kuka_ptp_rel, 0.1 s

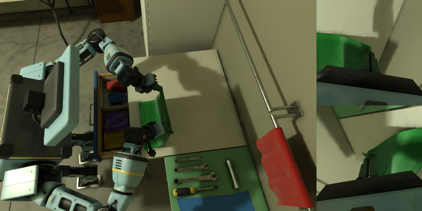R joints 134 35 -82 104 64 -70 -24, 647 -93 272, 68 26 -69, -71 -1 -70, 4. L joints 139 33 -85 103 61 -84 -19, 647 129 277, 70 0 -72, 72 0 70, 3. Torso joints 252. Base. Camera 559 -425 1212, 6 44 -90, 99 -16 -1

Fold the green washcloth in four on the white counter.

R: PTP_REL {A1 -0.20, A2 -0.09, A3 -0.13, A4 -0.10, A5 -0.45, A6 0.22, A7 0.04}
R: GRIP(5.7)
L: PTP_REL {A1 -0.21, A2 -0.02, A3 -0.09, A4 -0.15, A5 -0.33, A6 0.23, A7 -0.03}
L: GRIP(0.5)
